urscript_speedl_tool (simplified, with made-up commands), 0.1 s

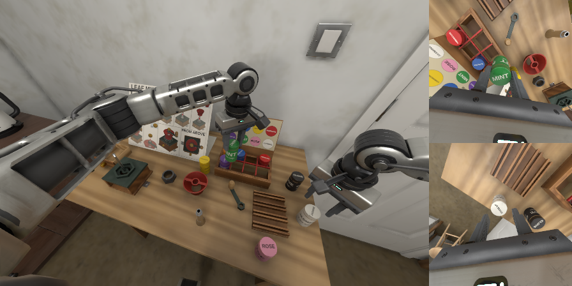R 290 391 177, 0 100 0, -53 0 85, 49. L 60 327 343, -1 100 -1, -91 -1 -42, 40. Base. Head 9 43. Camera 515, 0 68 73, 100 0 0

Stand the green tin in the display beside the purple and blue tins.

right: speedl(in_tool([0.001, -0.008, 0.046, 0.00, 0.00, 0.00]), a=5)
right: rq_move(141)
left: speedl(in_tool([0.009, -0.100, 0.071, -0.02, -0.01, -0.09]), a=5)
left: rq_move(184)
set_base([0.000, 0.000, 0.00])
set_head([0.00, 0.00])
